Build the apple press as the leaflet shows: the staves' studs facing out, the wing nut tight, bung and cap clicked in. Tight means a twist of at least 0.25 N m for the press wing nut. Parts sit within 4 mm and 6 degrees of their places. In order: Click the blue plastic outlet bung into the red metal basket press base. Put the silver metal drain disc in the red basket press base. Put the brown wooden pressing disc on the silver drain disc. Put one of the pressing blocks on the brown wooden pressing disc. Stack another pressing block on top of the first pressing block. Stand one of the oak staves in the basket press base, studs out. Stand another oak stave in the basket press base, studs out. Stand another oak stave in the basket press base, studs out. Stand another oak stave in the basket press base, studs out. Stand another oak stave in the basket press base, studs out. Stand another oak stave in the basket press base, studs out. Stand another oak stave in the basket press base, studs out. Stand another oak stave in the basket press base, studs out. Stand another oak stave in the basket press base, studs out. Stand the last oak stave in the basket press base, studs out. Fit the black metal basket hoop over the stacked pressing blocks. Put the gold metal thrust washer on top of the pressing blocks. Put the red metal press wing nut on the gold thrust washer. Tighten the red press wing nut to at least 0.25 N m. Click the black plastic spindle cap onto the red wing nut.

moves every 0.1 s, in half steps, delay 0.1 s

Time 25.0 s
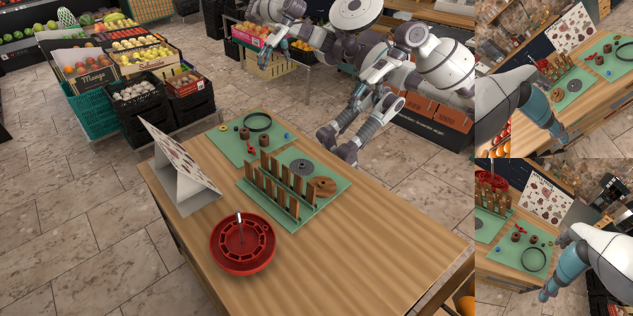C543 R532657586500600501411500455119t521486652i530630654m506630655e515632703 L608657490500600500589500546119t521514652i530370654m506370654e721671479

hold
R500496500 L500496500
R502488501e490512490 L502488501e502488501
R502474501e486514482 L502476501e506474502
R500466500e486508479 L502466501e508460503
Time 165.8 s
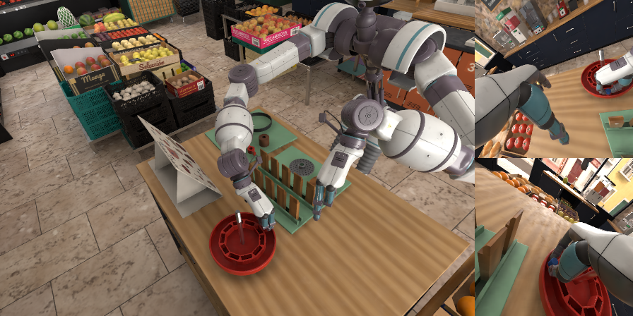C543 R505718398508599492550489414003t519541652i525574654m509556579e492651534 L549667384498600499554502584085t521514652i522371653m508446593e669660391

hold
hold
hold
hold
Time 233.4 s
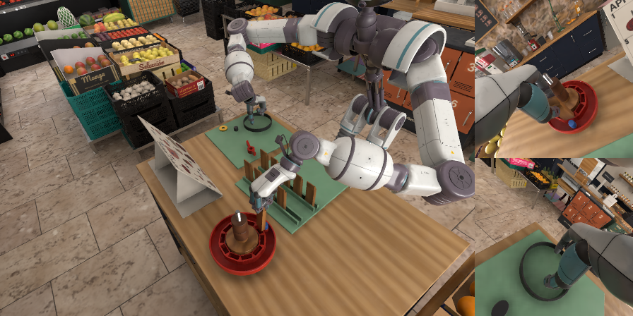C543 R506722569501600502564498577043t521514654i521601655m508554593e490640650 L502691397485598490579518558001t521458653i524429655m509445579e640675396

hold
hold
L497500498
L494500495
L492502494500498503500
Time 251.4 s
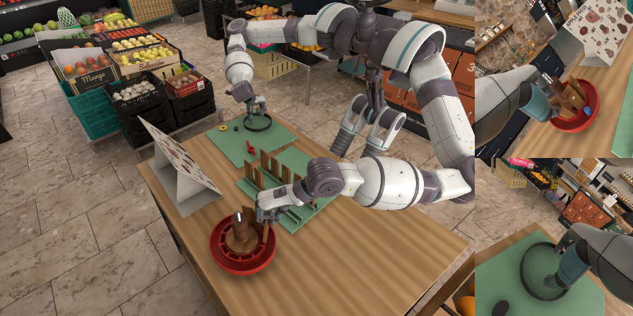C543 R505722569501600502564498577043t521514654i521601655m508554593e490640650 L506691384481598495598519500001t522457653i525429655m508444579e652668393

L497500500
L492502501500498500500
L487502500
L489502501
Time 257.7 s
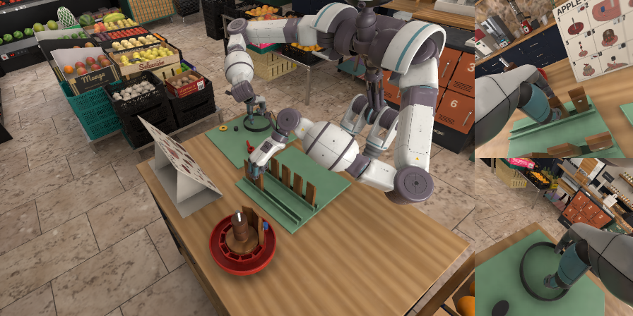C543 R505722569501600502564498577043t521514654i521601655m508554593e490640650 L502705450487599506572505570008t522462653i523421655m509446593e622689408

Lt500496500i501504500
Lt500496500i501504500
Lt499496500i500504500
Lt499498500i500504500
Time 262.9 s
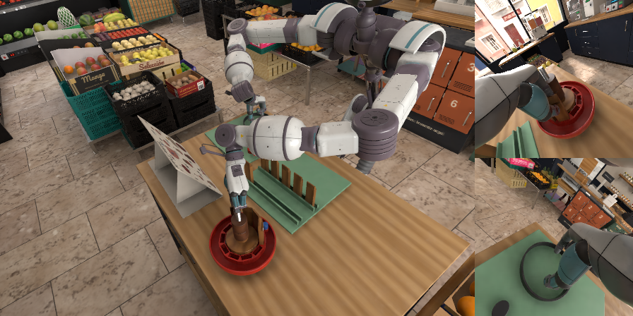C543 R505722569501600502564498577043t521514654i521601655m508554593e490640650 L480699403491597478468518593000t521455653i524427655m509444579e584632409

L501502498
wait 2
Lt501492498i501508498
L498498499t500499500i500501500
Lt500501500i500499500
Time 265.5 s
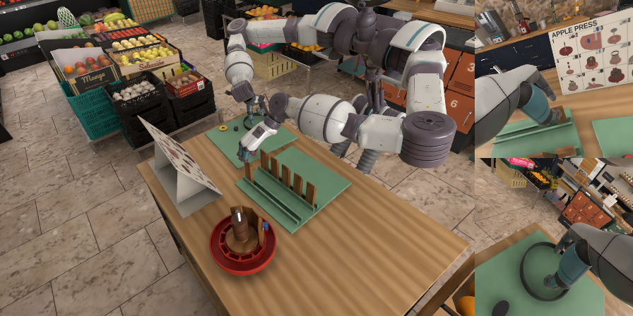C543 R505722569501600502564498577043t521514654i521601655m508554593e490640650 L492693462478596519571502571012t521465653i523419655m509446593e609628395

L500500500
L500502500
L498514499
L498530499502500501500
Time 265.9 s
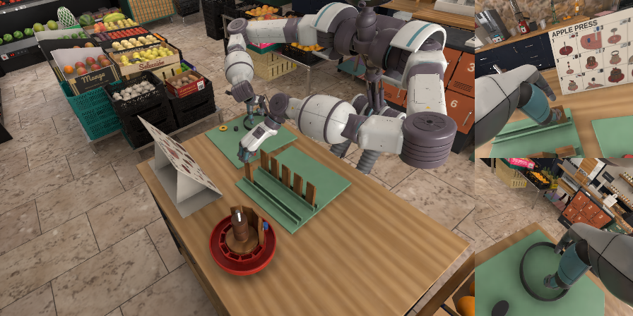C543 R505722569501600502564498577043t521514654i521601655m508554593e490640650 L492693462478596520571502571012t521465653i523419655m509446593e610628394

L500546500e500524500
L501552498e499526502
L500546500e495522503
L500532500
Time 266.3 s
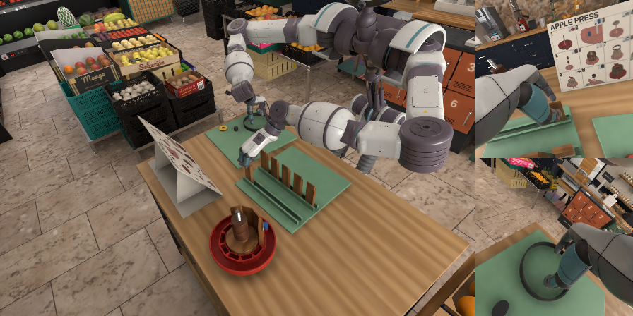C543 R505722569501600502564498577043t521514654i521601655m508554593e490640650 L492701462478595520571502571012t521465653i523419655m509446593e609632395

L500516500
L500506500
hold
hold
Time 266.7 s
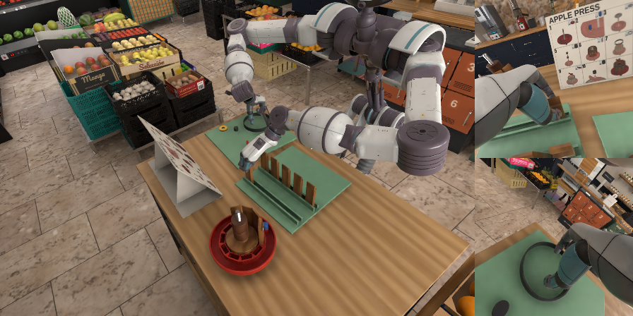C543 R505722569501600502564498577043t521514654i521601655m508554593e490640650 L492706462477595520571502571012t521465653i523419655m509446593e609635395

Lt500498500i500502500
Lt500495500i500505500
Lt500495500
Lt500495500i501505500
Lt500495500i501505500
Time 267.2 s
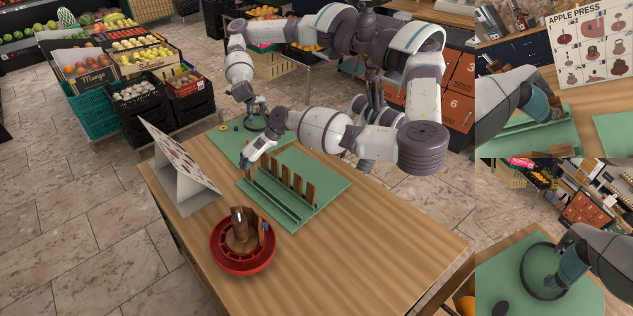C543 R505722569501600502564498577043t521514654i521601655m508554593e490640650 L492706462477595520571502571006t522461653i523423655m509446593e609635395

Lt500496500i501505500
Lt500495500i501505500
Lt500497499i500504499m500500499
Lt501491497i501508497m500500496
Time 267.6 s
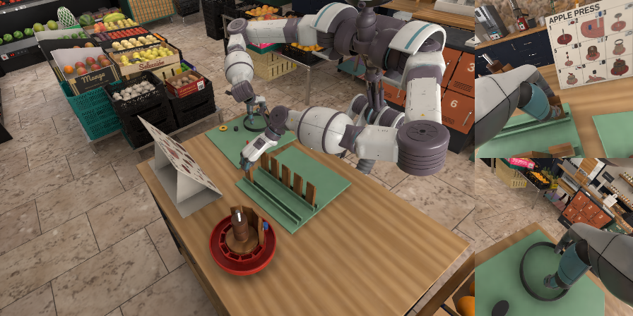C543 R505722569501600502564498577043t521514654i521601655m508554593e490640650 L492706462477595520571502571001t521458654i524427656m509446593e609635395

Lt501486495i502514495
L500498500m500500496
L500482500t501485495i502515495m500500496
L500462497m500500496
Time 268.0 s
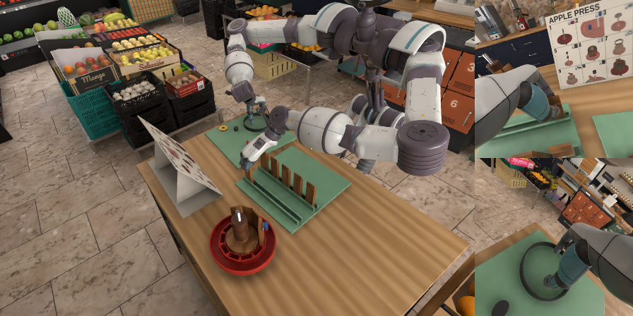C543 R505722569501600502564498577043t521514654i521601655m508554593e490640650 L492706462477595520571502571000t521456653i524428655m509445589e609635395

L493434492500492500500t502486496m500500496e497464500
L485416483499480502500m500500496e485454506
L463416463496454502500e453456521
L439436445496430502500m500500496e422470538
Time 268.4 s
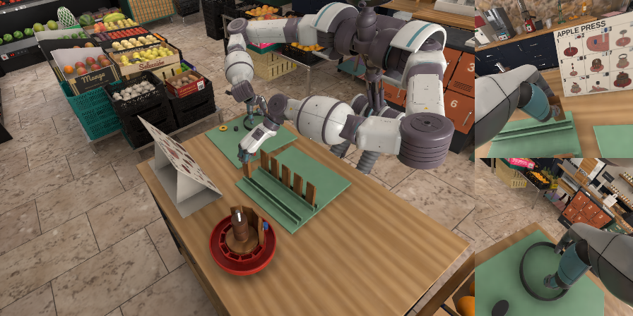C543 R505722569501600502564498577043t521514654i521601655m508554593e490640650 L490691459474595518563503577000t521456653i524428655m509445583e608628395

L420452434494418501500e394478557
L410462427492414501500m500499497e383484571
L412470421492412501500e384492579
L418476413492410501500e389498586
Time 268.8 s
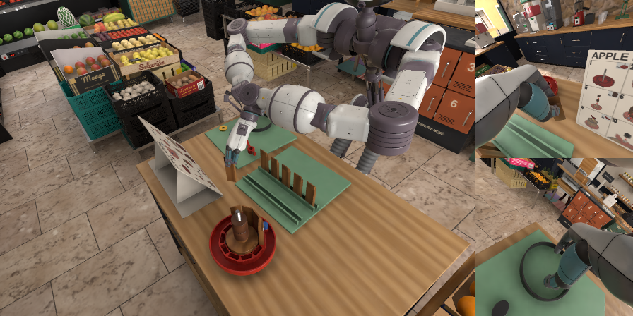C543 R505722569501600502564498577043t521514654i521601655m508554593e490640650 L474682444469595498511506599000t521456653i524428655m509445580e590624404

L437490402491412498500e400506584
L454504397490416497500e412502583
L477518393490418497500e424502577
L495526394490420497500e433512575
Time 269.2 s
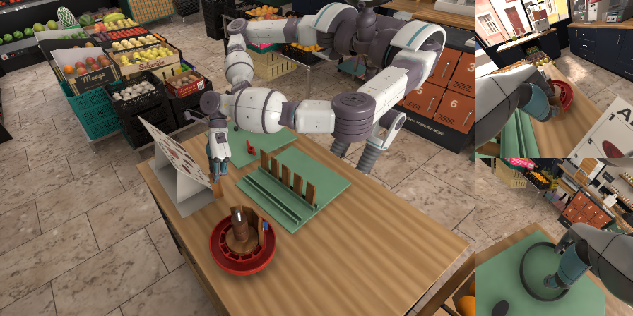C543 R505722569501600502564498577043t521514654i521601655m508554593e490640650 L462680422478595477452510587000t521456653i524428655m509444579e570624420

L513536403492432497500e453524557
L523542416494450498500e473524535
L523540442496470499500e490520515
L514534470
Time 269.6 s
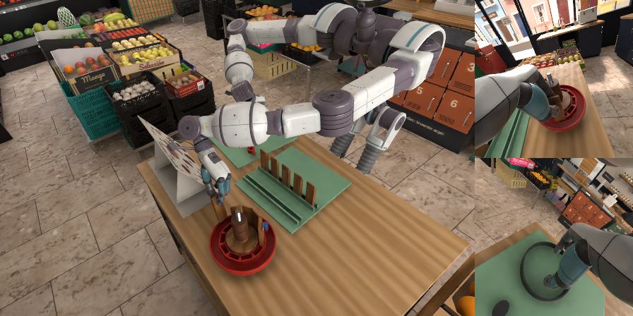C543 R505722569501600502564498577043t521514654i521601655m508554593e490641650 L466688403492594467420514559000t521456653i524428655m509444579e560628432

L503520492
hold
hold
hold
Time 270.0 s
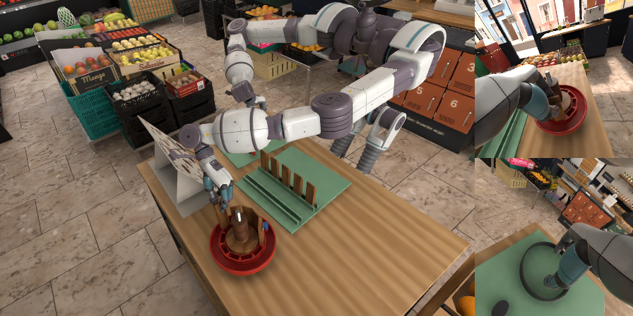C543 R505722569501600502564498577043t521514654i521601655m508554593e490640650 L467691401493594466419514557000t521456653i524428655m509444579e560630432

hold
L504502498
L508502496497500500500
L509502495
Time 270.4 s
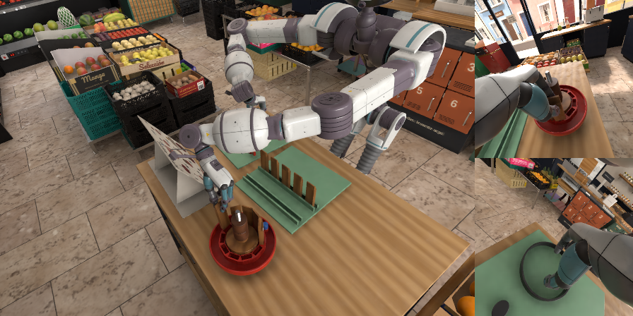C543 R505722569501600502564498577043t521514654i521601655m508554593e490640650 L467692401493594466419514557000t521456653i524428655m509444579e560630432

L509502495
L507504495499498502500
L504510498
L500512500500500500500
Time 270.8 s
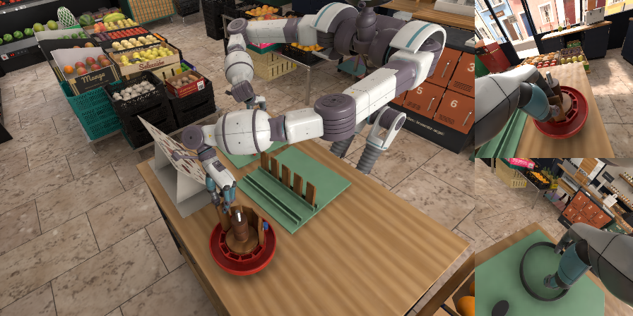C543 R505722569501600502564498577043t521514654i521601655m508554593e490640650 L469692400492593464418515556000t521456653i524428655m509444579e561630430

L500512500
L500510500
L500510500t503485495i502514495m500500499
L501508498
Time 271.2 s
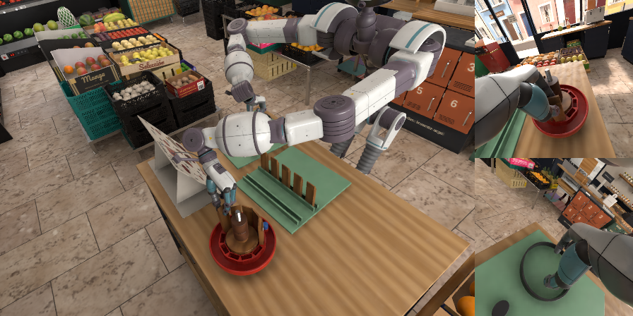C543 R505722569501600502564498577043t521514654i521601655m508554593e490640650 L469695400492593465419515556000t521456653i524428655m509444579e561632430

L504508498
L507508495498500499500
L508506493
L505506494
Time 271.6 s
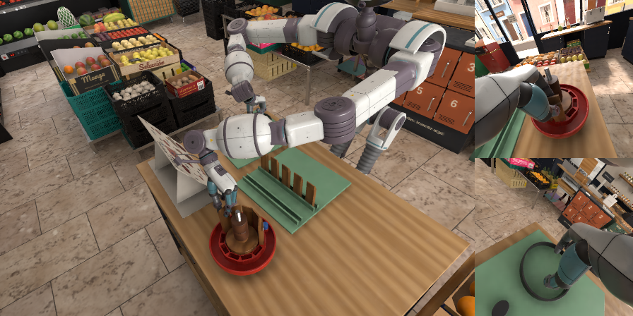C543 R505722569501600502564498577043t521514654i521601655m508554593e490640650 L470697399493593464419515556000t522456653i524427655m509444579e562633430

L504508495498500499500
L502512497
L504512498
L505510497
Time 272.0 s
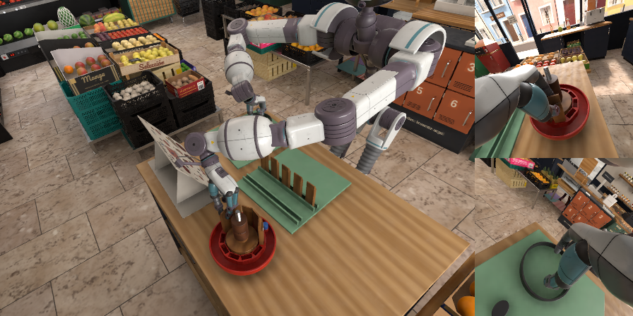C543 R505722569501600502564498577043t521514654i521601655m508554593e490640650 L470698398493593464419516556000t522455653i524427655m509444579e562634429

L504510495500500497500
L502508497t502487496
hold
L499500502
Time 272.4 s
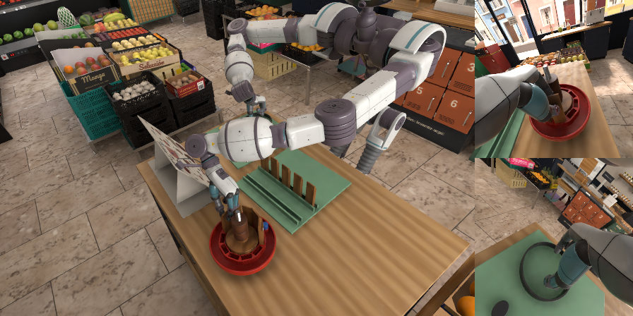C543 R506722569501600502564498577043t521514654i521601655m508554593e490640650 L471699398494593464419517556000t522455653i524427655m509444578e562635429

hold
hold
L501500498
hold
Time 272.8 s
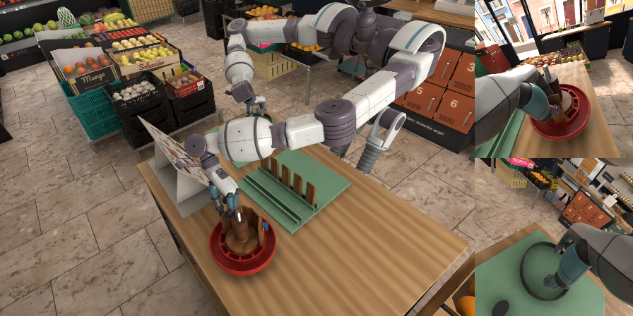C543 R505722569501600502564498577043t521514654i521601655m508554593e490640650 L471699398494593464419517556000t522455653i524427655m509444578e562635429

hold
R497484498500502500500 L500500500t501494499i501508498
R492464494500508500500 L500498500t500499500i500501500
R480440484500528500500 Lt500501500i500499500
R467424474500550500500 L500494500
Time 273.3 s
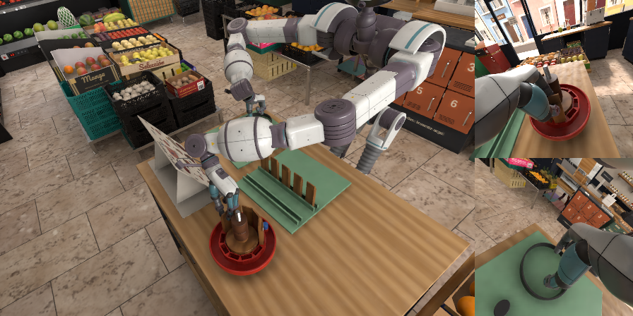C543 R505719568501600502566498575043t521514654i521601655m508554593e490639650 L471699398494593464419517556001t522456653i524426656m509444578e562635429

R455420467500568500500 L500480500t500501499i500500499
R452430464500580500500e510472520 L500462503i500499500
R448436462498586499500e513474523 L501444511t500505500i499495500m500500501e504452495
R446438462497586500500e514478524 L503434525503504500500t500508500i499493499m500500502e505430494
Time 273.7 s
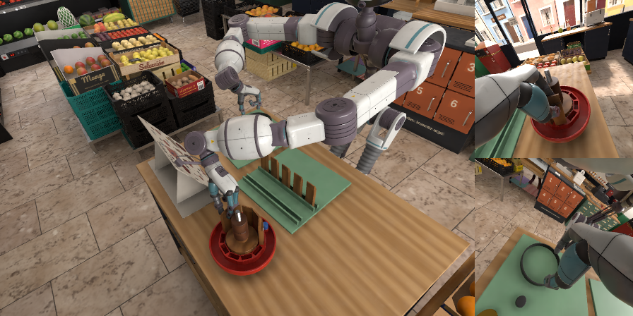C543 R497704562501600502592499539043t521514654i521601655m508554593e491634653 L471695398494593464419517556003t521458652i524424655m509444578e563633429

R443442463497586500500e516484525 L511436557509524495500t500507501i499495500m500501509e524424476
R441444461499586502500e517486526 L523452590517546488500t500503501i500498500m500501506e537412466
R440446460497586500500e517486526 L534464608520564480500m500501509e545382472
R440448460497586500500e517486526 L543472610521574476500m499500506e545374482
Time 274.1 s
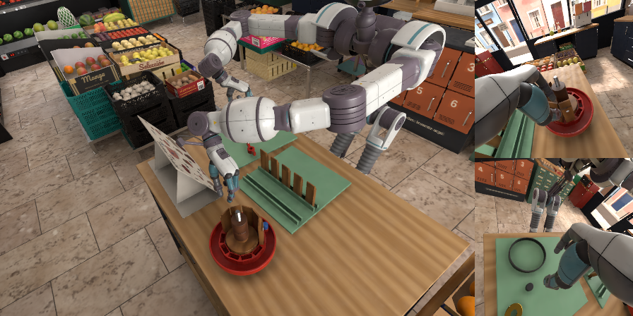C543 R485692554501600502598500479043t521514654i521601655m508554593e494631658 L473684409492595470430516570013t521465653i523418655m509445585e567617425

R437450460497586500500e517488526 L549484612519578469500m499500506e544406483
R434452461499586502500e517488524 L552490612516578467500e539440480
R434454458498586503500e515488522 L553498613513578464500m500500502e532460485
R434456458498586503500e514488518 L556504610507580465500e525466491
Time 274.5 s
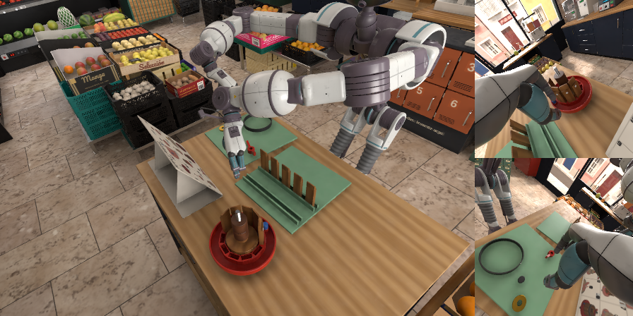C543 R473681545501600502568500427043t521514654i521601655m508554593e497628662 L483680433499599484479516597012t521464654i523418655m508446592e575597421

R433456460498586503500e509486512 L557512611503580464500e516470502
R433456460498586503500e503484505 L560518611497580465500e502468507
R433460460498586503500e498484496 L565528612490578467500e495478519
R431458458498586503500 L564532609489574471500e485482522
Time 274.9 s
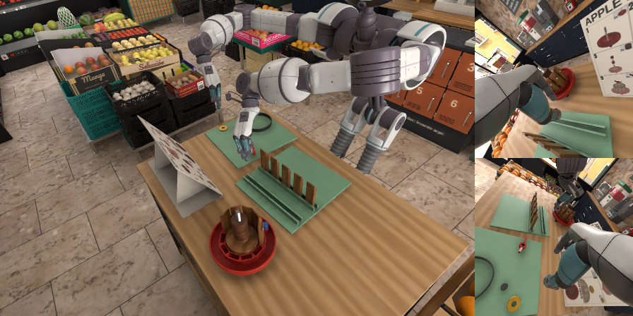C543 R459672536501600502514502401043t521514654i521601655m508554593e497625663 L495682456515597481538512592012t521464654i523418655m508446592e578590421

R429460457498586503500 L558538597490554480500e477494523
R431462456499586504500 L552544576496530489500e471510523
R429466457499586504500 L531544545499512494500e475518516
R428462456499586504500 L509534515
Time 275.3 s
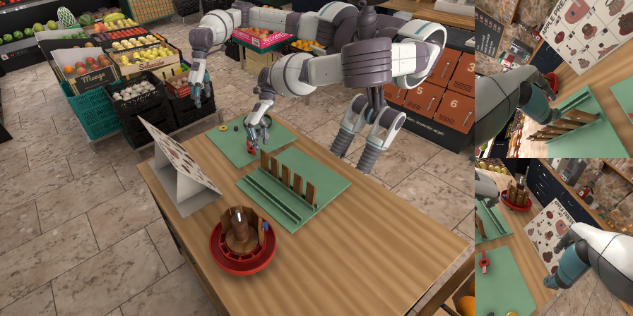C543 R445664528502600502454502411043t521514654i521601655m508554593e494620658 L508689475518593467572510569012t521464654i523418655m508446592e574588426

R426460455499586504500 L499518502
R428462453502582504500e456466407
R428462456502568504500e460462402
R431466458502550504500e468466411
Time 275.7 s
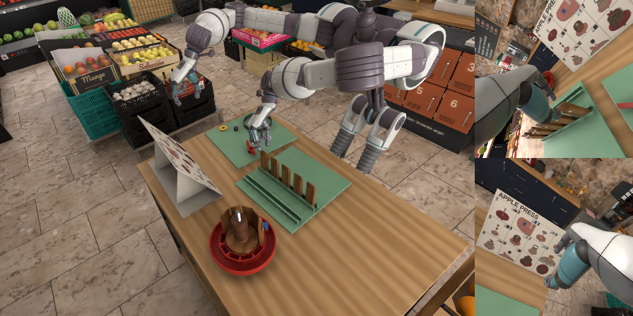C543 R430656519502600500412502453043t521514654i521601655m508554593e486615642 L509694478519592467573509568012t521464654i523419655m508446592e572591427

R448474469502530504500
R465484480
R483494492
hold
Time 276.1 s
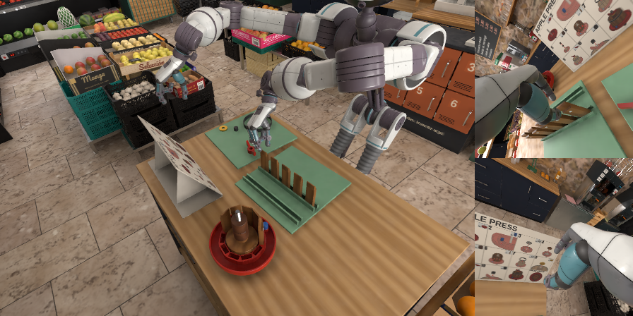C543 R419650512501600501403501476043t521514654i521601655m508554593e481610628 L509694477519593467573509568012t521464654i523419655m508446592e572591427

L500500500
hold
hold
hold
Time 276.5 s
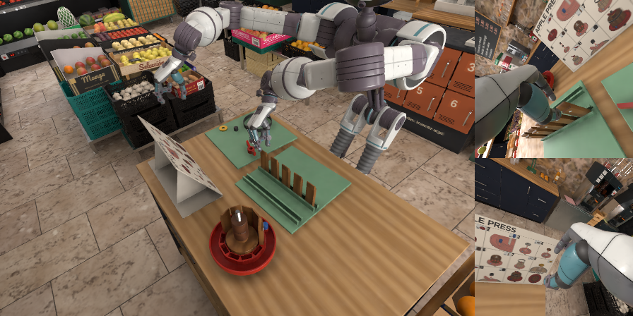C543 R419650512500600501403500476043t521514654i521601655m508554593e481610628 L509694478519593467573509568012t521464654i523419655m508446592e572591427

R498502499
hold
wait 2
L501514498500502500500
L500528497
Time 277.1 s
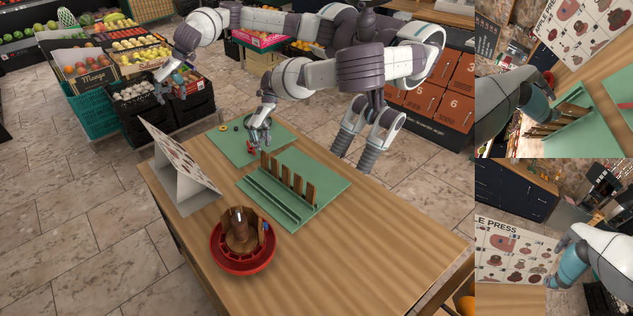C543 R418650511500600501403500476043t521514654i521601655m508554593e481610627 L509694477519593467573509568012t521464654i523419655m508446592e572591427

L500544497500502500500
L498550499e485526506
L499546502
L499532502
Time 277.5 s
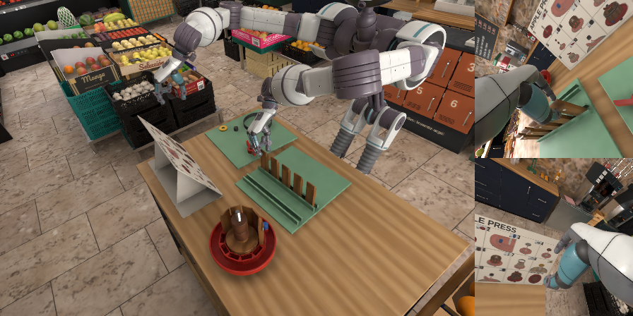C543 R418650511500600501403500476043t521514654i521601655m508554593e481610627 L509702477519592467574509567012t521464654i523419655m508446592e570596427

L502518501
hold
hold
hold
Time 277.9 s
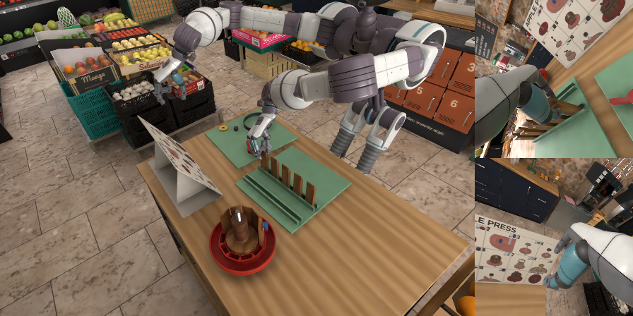C543 R418650511500600501403500476043t521514654i521601655m508554593e481610627 L509706477518592467574509567012t521464654i523419655m508446592e568598428

Lt500497500i500503500
Lt500494500i500506500
hold
Lt500494500i501506500
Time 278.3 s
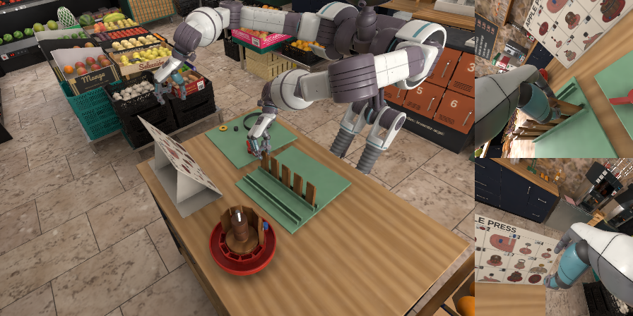C543 R418650511500600501403500476043t521514654i521601655m508554593e481610627 L509706477518593467574509567006t521461654i523422655m508446592e568598428

Lt500495500i501506500
Lt500495500i501506500
Lt500497499i500504499
Lt501491497i501509497m500500498
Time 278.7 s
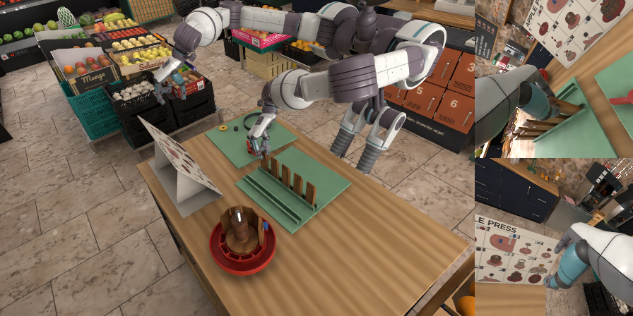C543 R418650511500600501403500476043t521514654i521601655m508554593e481610627 L509706477518593467574509567001t521457654i524426656m508446593e568598428

Lt501486495i502514495m500501496
Lt502484495i503514495
L500498500t502483495i503516495m500500496
L500484500m500500496
L500464500m500500496
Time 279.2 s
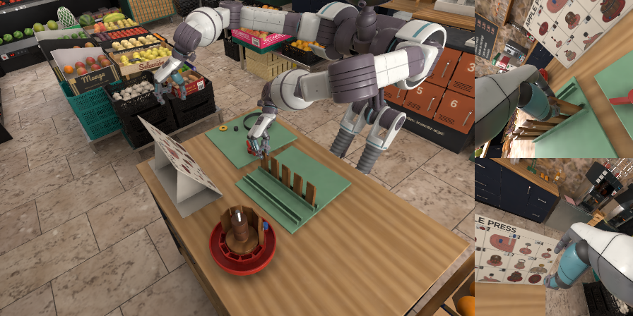C543 R418650511500600501403500476043t521514654i521601655m508554593e481610627 L509706477518593467574509567000t522456653i525428655m508446588e568598428

L500430500500502500500t501484495m500500496e523452493
L503400500500504500500e535434492
L505380497500510500500m500500496e551420487
L506374492500516500500e565418480
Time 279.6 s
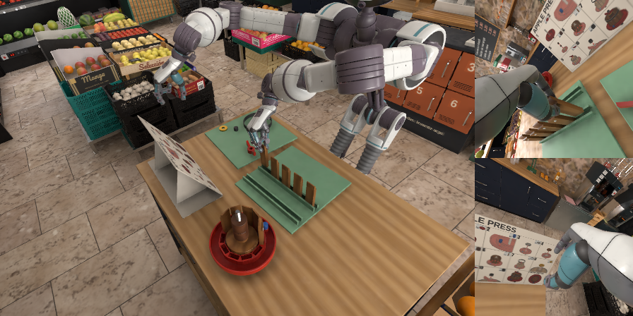C543 R418651511500600501403500476043t521514654i521601655m508554593e481610627 L509693477518593466575510566000t521456653i525427656m508446584e573590426

L509380482500522500500t502484495m500499497e578430469
L508380468499526502500e595434457
L506392444499528502500e608450447
L504406424500528503500m500499498e621468437
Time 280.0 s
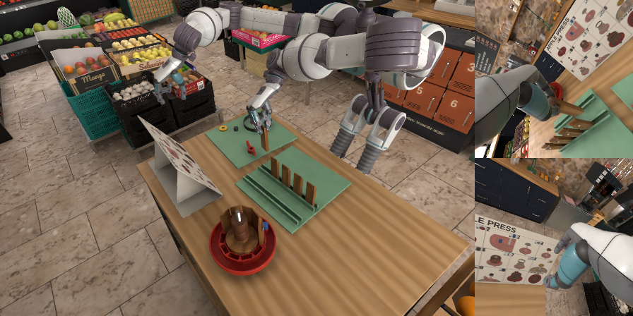C543 R418650512500600501403500476043t521514654i521601655m508554593e481610627 L510667473512592464584511554000t521456653i525427656m508445580e589575421

L500428403500528503500
L497448388500530503500
L493468377499530504500e624534430
L488482373499530504500e617540439
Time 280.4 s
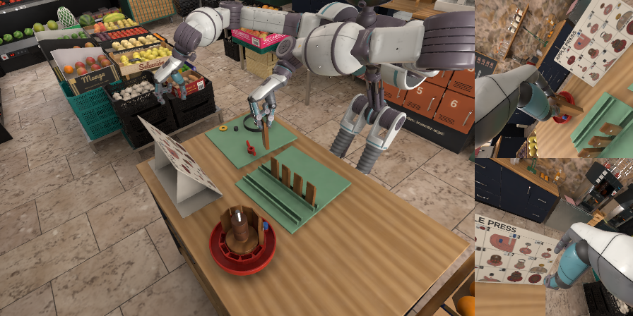C543 R418650512500600501403500476043t521514654i521601655m508554593e481610628 L510651455502592461593512535000t521456653i525427656m508444578e614572407

L487492375500528503500e605548448
L485500374500528503500e596556453
R499500502 L483508372499530504500e587554461
L483512372501530506500t503484495e575550470
